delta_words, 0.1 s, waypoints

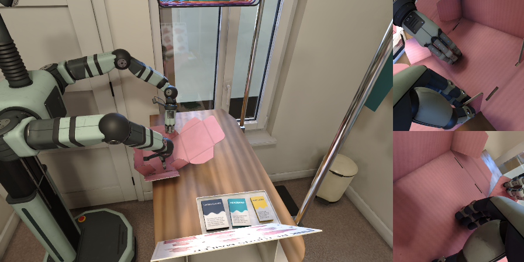R -149 786 790, 1 100 0, -21 0 98, 64, tips 11 2 105, 18 78 105, 2 79 105, -10 80 102. L -146 733 967, -14 98 13, -14 -14 98, 3, tips 13 -30 105, 18 -45 106, 4 -47 105, -10 -44 103. Base. Camera 1661, 1 60 80, 100 -1 0

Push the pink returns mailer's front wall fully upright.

R left 2 down 5 near 2 ccw 1 open 1t501499500i500500500m501500501r500500500 L right 1 close 3t500496500i500503499m500503500r500501500 B500500500
